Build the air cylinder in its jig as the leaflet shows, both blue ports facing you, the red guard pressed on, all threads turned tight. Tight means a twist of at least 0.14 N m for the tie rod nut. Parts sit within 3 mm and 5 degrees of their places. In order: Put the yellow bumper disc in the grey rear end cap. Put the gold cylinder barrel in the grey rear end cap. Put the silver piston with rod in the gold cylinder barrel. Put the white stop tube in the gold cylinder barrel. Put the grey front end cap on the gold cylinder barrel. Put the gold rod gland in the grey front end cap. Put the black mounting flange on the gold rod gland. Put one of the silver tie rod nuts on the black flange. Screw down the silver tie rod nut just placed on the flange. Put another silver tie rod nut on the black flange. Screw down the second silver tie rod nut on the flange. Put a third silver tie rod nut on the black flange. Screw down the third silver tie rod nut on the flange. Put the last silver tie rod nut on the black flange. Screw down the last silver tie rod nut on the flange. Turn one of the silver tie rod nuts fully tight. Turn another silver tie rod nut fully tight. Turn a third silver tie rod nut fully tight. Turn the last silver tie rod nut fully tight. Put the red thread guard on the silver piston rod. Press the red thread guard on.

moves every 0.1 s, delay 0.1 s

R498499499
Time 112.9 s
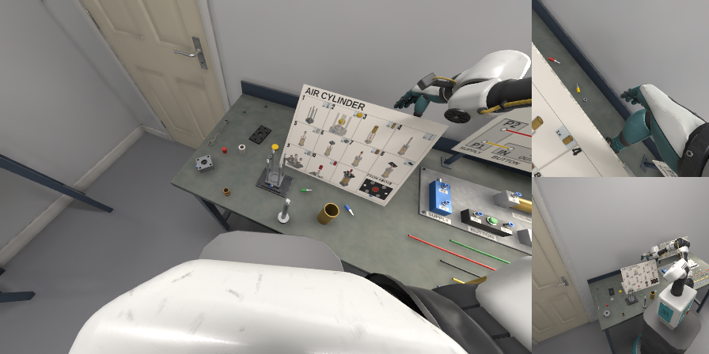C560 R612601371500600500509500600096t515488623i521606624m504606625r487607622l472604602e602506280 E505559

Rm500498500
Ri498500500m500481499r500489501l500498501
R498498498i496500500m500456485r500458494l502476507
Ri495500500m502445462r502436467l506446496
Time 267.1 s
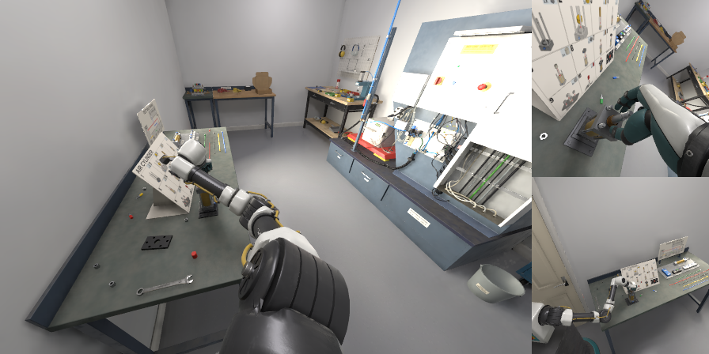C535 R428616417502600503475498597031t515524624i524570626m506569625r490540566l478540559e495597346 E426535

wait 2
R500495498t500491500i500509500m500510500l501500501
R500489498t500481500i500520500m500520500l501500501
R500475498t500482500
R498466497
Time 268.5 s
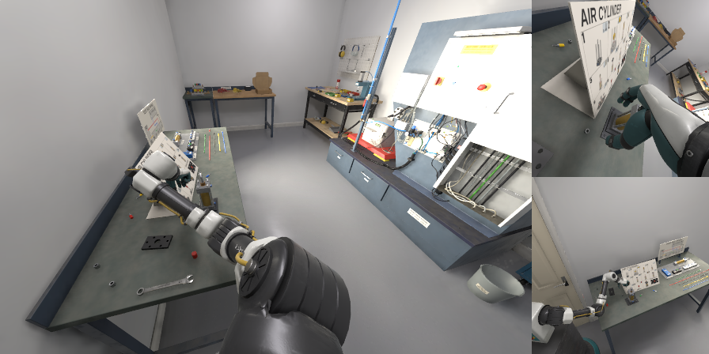C535 R408621395501600502480498598070t515504624i524590626m506589625r490540566l479539560e473608329 E426535

R478533460499504500500
R478533460499504500500
R478534460499504501500
R478535461499504501500
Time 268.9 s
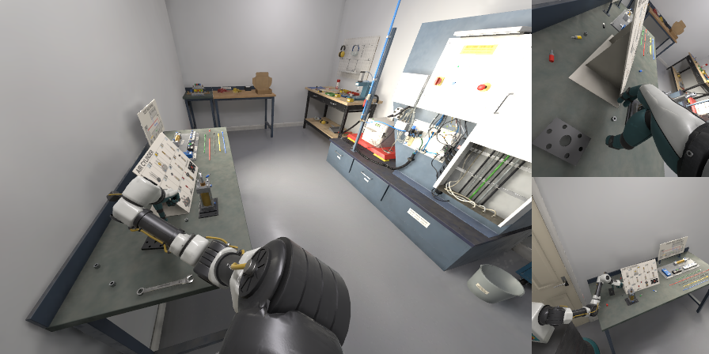C535 R399635379501600501486500599070t515504624i524590626m506589625r490540566l479539560e466615315 E426535

R479532465500504501500
R480527469500503501500
R485520477500503501500
R491511485
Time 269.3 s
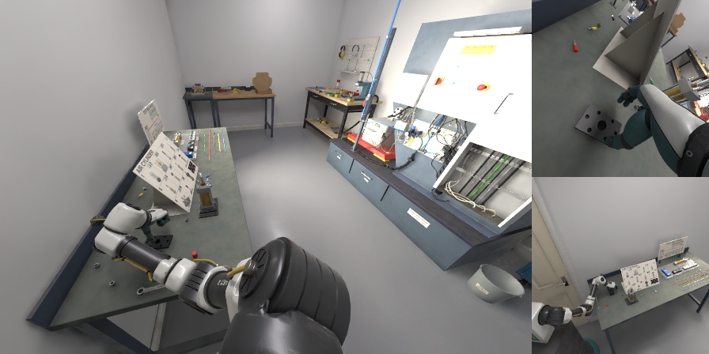C535 R391646368500600500490500599070t515504624i524590626m506589625r490540566l479539560e462618306 E426535

R497504493
R500500497
hold
hold
hold
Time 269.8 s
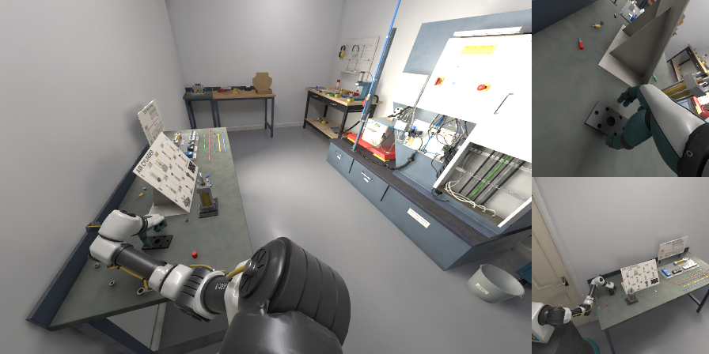C535 R390648366500600500491500600070t515504624i524590626m506589625r490540566l479539560e461618303 E426535

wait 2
R501502499
R501506499
R501512499
R501515499
R501515499
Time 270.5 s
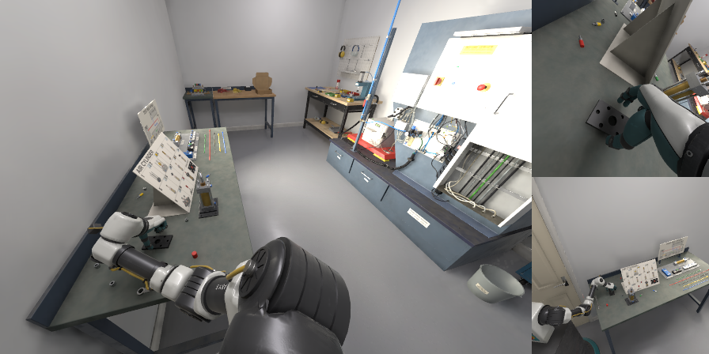C535 R390651366500600500491500600070t515504624i524590626m506589625r490540566l479539560e461618303 E426535

R501510499
R501504499
hold
hold
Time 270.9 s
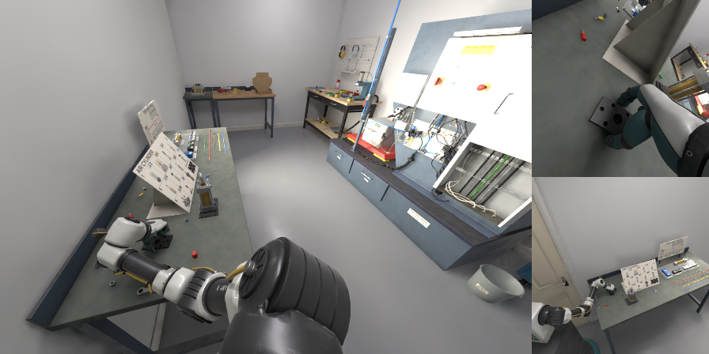C535 R390656366500600500491500600070t515504624i524590626m506589625r490540566l479539560e462619302 E426535

Rt500505500i500496500m500495501
hold
Rt500505500m500495500
R501499498499500500500t500505500i500496500m500495500
Ri500496500m500495500
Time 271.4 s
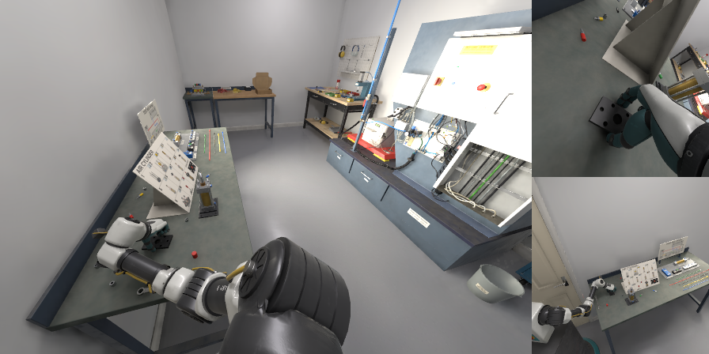C535 R390656366500600500491500600062t515509624i524586626m506586626r490540566l479539560e462619302 E426535

R501499499t500504500i500496500m500495500
Rt500499500i500496500m500495500
Ri500495500m500495500
Ri500495500m501500500
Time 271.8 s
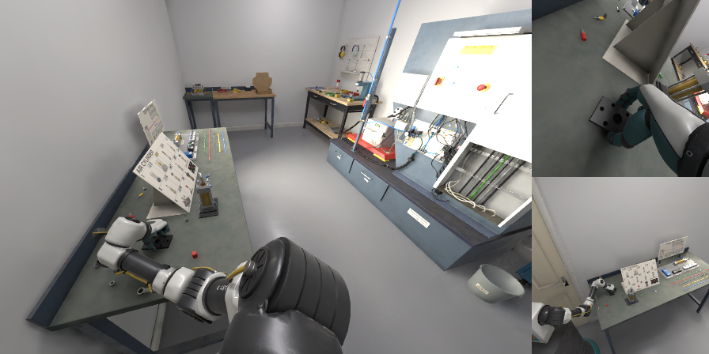C535 R390656366500600500491500600056t515510624i524582626m506581625r490540566l479539560e462619302 E426535

Ri500499500m500501500
Rt500512499i499496499m500495499r500500499l500500499
Rt501523498i499491499m499489498r500500497l500500497
Rt502531495i499485498m499485497
Rt502529495r500500497
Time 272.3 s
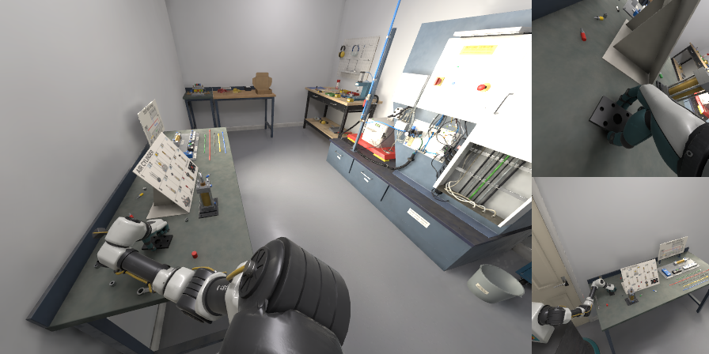C535 R390656366500600500491500600053t515512625i524580625m506580625r490540564l479540557e462619302 E426535

Rt502530494i499483497m500484496r500500497l501501498
Rl501501498
Rr500500497l501501498
Ri498484498r500500497l500500498
hold
R500498499r500501497l500500498
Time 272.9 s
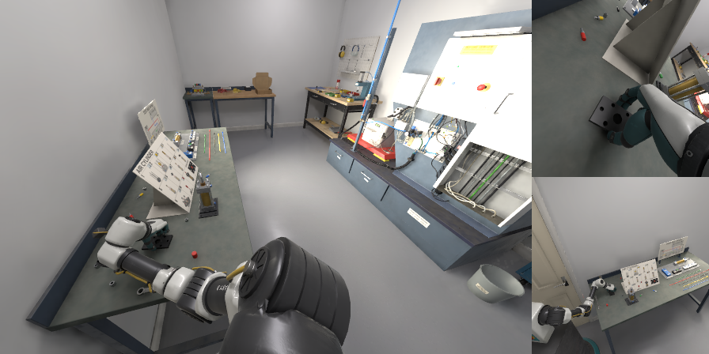C535 R390656366500600500491500600052t515512625i524579625m507579625r490540560l479541554e462619302 E426535

R500493499
R501486499
R502472502501496501500r499501499l500501499
R504461506501491501500
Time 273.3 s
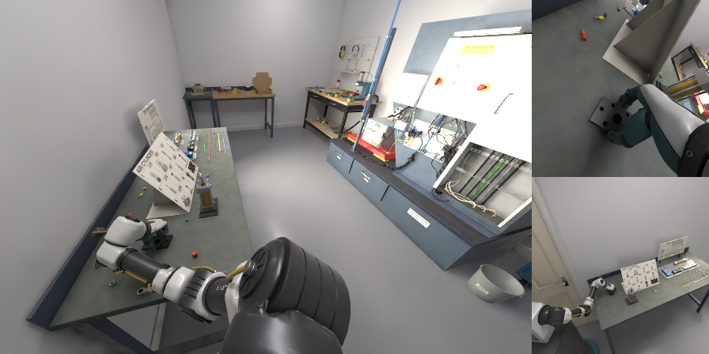C535 R390655366500600499491501600052t515512625i523579626m507579625r490541557l479541552e462619302 E426535

R507461510500486501500
R509466513500483501500r500501499
R509472515500481501500
R509472516501480501500
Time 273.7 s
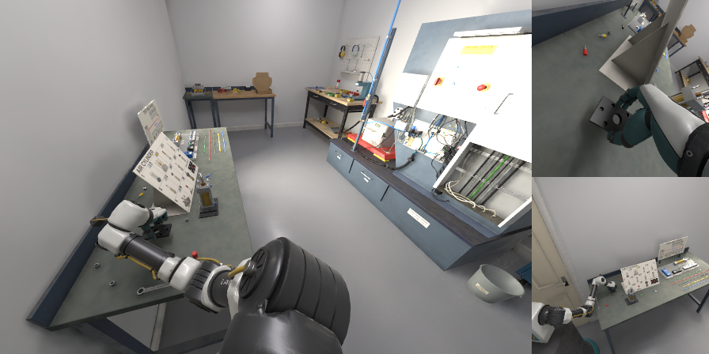C535 R392642370499600500475500597052t515512625i523579626m507579625r490542556l478542552e466619308 E426535

R510472516501480501500
R510471517500480501500
R511470518500480501500
R512469520500481501500
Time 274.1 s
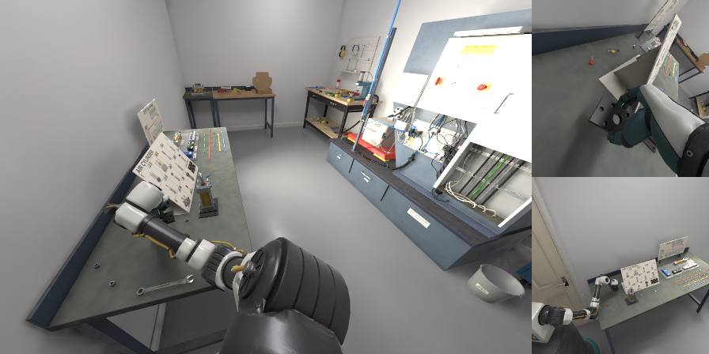C535 R396632376498600500449499586052t515512625i523579626m507579625r490542556l478542551e473617319 E426535

R513469520500481501500
R513467522500481501500
R514466523500480500500
R515465524500480500500
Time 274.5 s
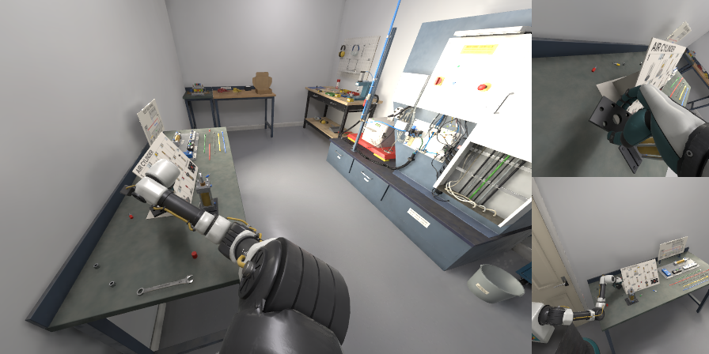C535 R401619386497600499426499567052t515512625i523579626m507579625r490542556l478542551e484605337 E426535

R515465524500480500500
R516465525500481499500
R516466525500481499500
R517468525500481499500
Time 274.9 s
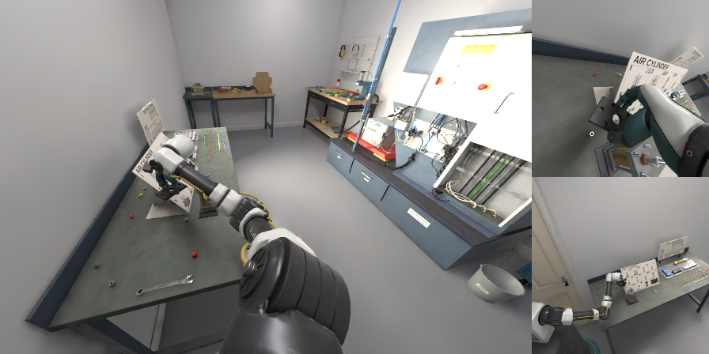C535 R407607396499600498410500544052t515512625i523579626m507579625r490542556l478542551e488592348 E426535

R518472523500480500500
R519476521501481500500
R520481520501481500500
R521484518501480499500
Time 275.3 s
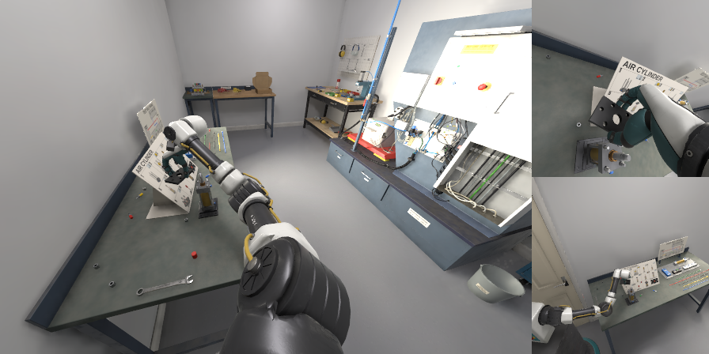C535 R413598405500600498402500522052t515512625i523579626m507579625r490542556l478542551e488584351 E426535

R523490516501480499500
R523495513501480500500
R524501511501481500500
R523504507501483500500
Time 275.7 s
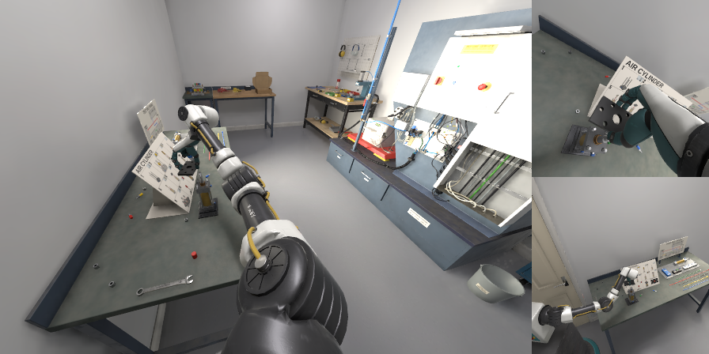C535 R422595413501600499400501491052t515512625i523579626m507579625r490542556l478542551e482572354 E426535

R517505503501487500500
R512503500501491500500
R506501497
hold
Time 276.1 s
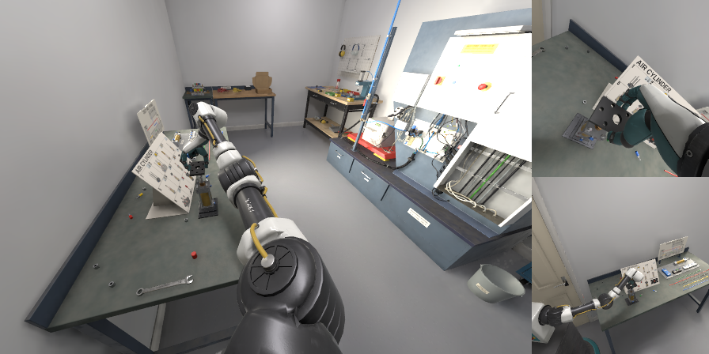C535 R427598416500600500403500476052t515512625i523579626m507579625r490542556l478542551e481569354 E426535

hold
R502496497
R502496497500500500500
hold
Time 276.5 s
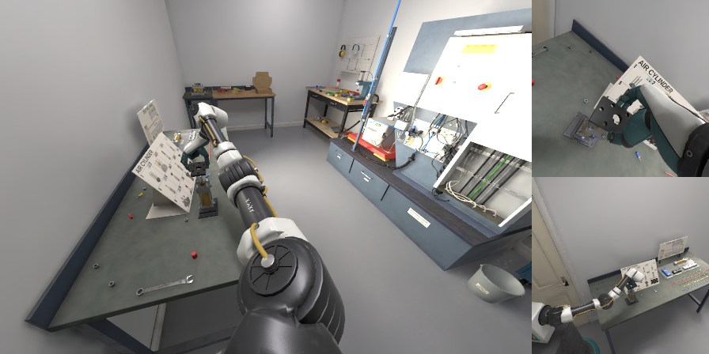C535 R428598416501600500403501475052t515512625i523579626m507579625r490542556l478542551e481569354 E426535

hold
hold
hold
R503497496
R503497495
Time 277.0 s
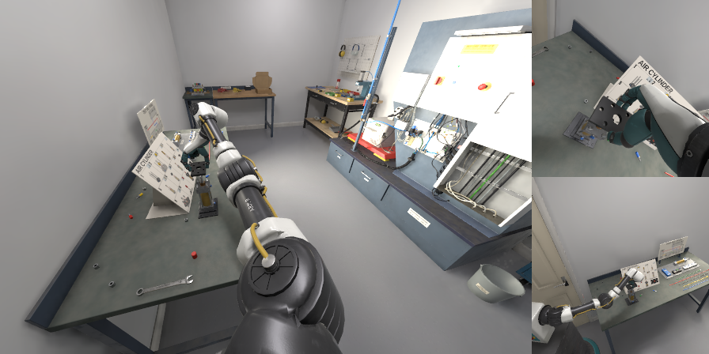C535 R428598416501600500403501474052t515512625i523579626m507579625r490542556l478542551e481569354 E426535

Rt501530493i500485497r500501500l500500499
hold
hold
R502502496499500500500
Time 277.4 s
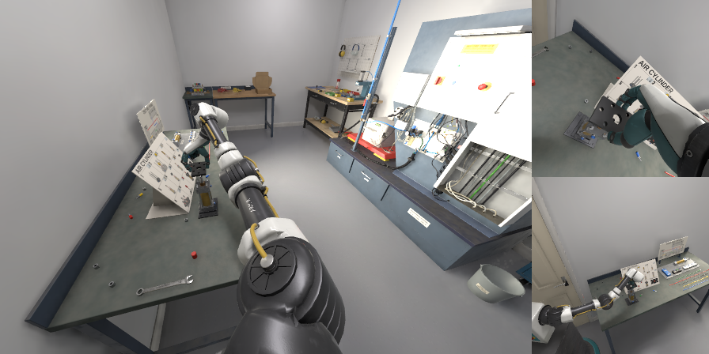C535 R428598415501600500403501475052t515512624i525579625m507579625r490543556l478542551e482569354 E426535

R502507495
R502512496
R502515497
R502518497500500500500
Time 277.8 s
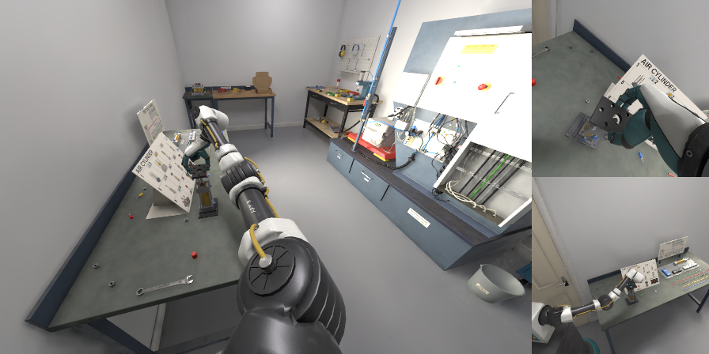C535 R428602415501600499403501475052t514512624i525579625m507579625r490543556l478542551e483572354 E426535

R502520496t503530494i498486498
R502518497
R502515497
R501511497
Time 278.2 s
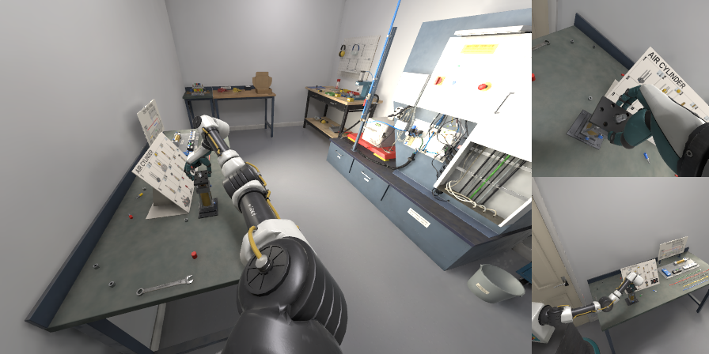C535 R428611415501600499403501474052t515512624i524579625m507579625r490543556l478542551e484575353 E426535

R501508496
R502507496
R502508496
R502508497
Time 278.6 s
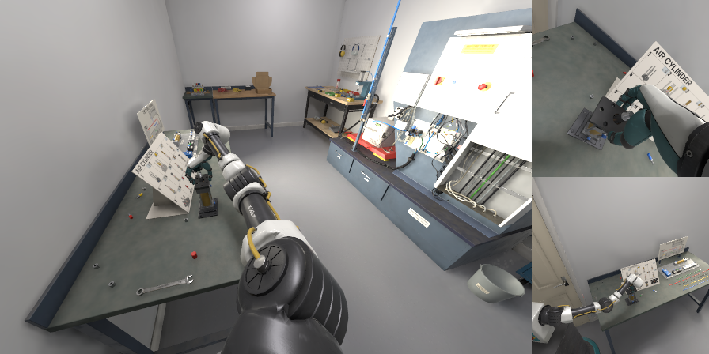C535 R428615415501600499403500475052t515512624i524579625m507579625r490543556l478542551e485576353 E426535

R502510497
hold
hold
R502508497
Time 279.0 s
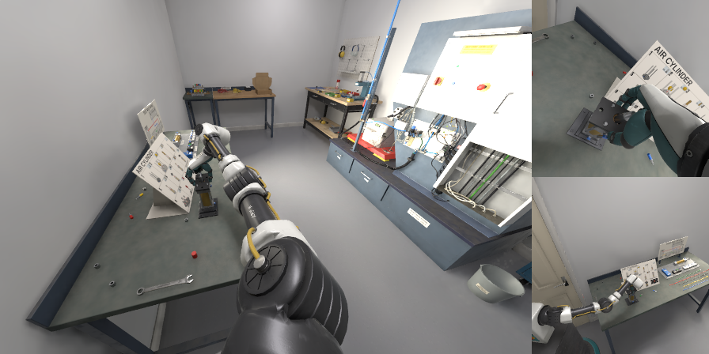C535 R428616416500600500403500475052t515512624i524579625m507579625r490543556l478542551e484576354 E426535

Rt504531494m499486497
hold
R501506497
R501504497
